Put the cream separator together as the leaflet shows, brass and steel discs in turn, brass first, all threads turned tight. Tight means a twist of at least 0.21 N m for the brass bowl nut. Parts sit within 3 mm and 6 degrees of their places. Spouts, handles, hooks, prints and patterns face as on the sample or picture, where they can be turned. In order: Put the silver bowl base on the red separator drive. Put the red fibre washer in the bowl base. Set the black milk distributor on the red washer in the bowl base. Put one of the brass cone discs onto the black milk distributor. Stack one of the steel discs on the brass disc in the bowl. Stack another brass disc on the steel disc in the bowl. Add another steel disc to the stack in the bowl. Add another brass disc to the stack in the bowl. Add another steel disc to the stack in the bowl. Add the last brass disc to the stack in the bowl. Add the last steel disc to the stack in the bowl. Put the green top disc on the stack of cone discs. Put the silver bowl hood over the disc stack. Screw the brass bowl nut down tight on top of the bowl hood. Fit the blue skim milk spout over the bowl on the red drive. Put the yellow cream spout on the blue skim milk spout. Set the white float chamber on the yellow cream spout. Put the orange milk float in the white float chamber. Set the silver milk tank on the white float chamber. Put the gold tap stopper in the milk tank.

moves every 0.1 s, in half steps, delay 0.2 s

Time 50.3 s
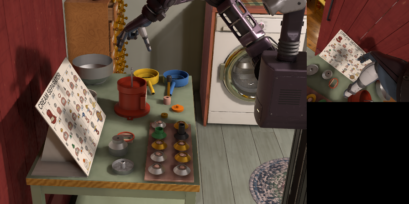C527 R483634599500600500400500504081t513489603i520589604m505590605r492533556l482532551e556595645

R502450498e500456498
R502454498e500456500
R502456498e500456500
R502456498e500458500
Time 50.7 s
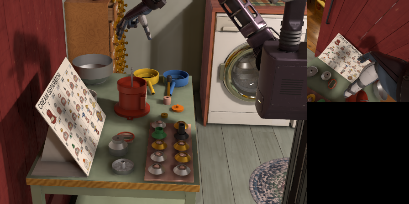C527 R483623599500600500400500504081t513489603i520589604m505590605r492533556l482532551e556586644

R500458496e500458500
R500464496e498458502
R502476498e498464504
R502490498
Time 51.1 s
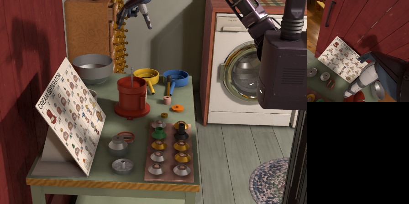C527 R483614599500600500400500504081t513489603i520589604m505590605r492533556l482532551e556577644

hold
hold
hold
hold
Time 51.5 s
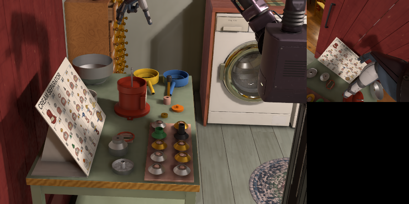C527 R483611599500600500400500504081t513489603i520589604m505590605r492533556l482532551e556573645

hold
R499508494502496500500
R489526487504492498500
R480548476504484498500e464532497
R473568466506478497500e450550498
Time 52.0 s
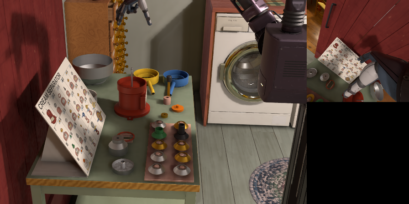C527 R483613598500600501400500503081t513489603i520589604m505590605r492533556l482532551e556573645

R469588459506472497500e440564495
R470606451506466497500e436576493
R475620444504462498500e434592492
R481626440502462498500e438604493
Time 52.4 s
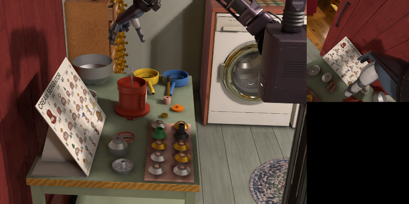C527 R477628591502600505401503486081t513489603i520589604m505590605r492533556l482532551e546582644

R489630439498462498500e445612491
R497626440496464500500e457616492
R505620444494468501500e468612493
R508608451492474501500e477608490
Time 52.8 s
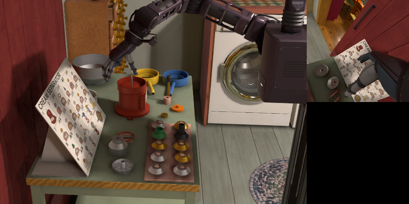C527 R473655580503600507409505459081t513489603i520589604m505590605r492533556l482532551e533603642

R512592457492478501500e488598495
R513574465494484501500
R512554475494488501500e500558498
R509534485496492502500e500544498
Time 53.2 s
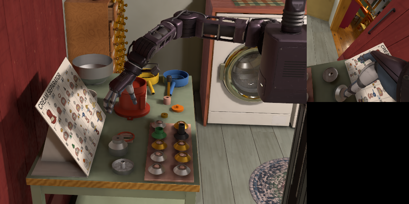C527 R474677570501600502418502443081t513489603i520589604m505590605r492533556l482532551e528625640

R507518493
hold
hold
R500502498t500501500i500499500m500499500
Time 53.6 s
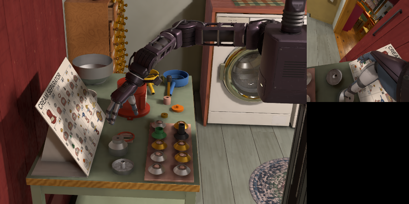C527 R475683567500600500421500439081t513489603i520589604m505590605r492533556l482532551e528634639

R501520494t500512501i500485501m500488500
R501544490t500512501
R499570486t500514501i500488500m500488500
R498592482t500513500i500489500m500488500
R498602480t500512500i500488500m500488500
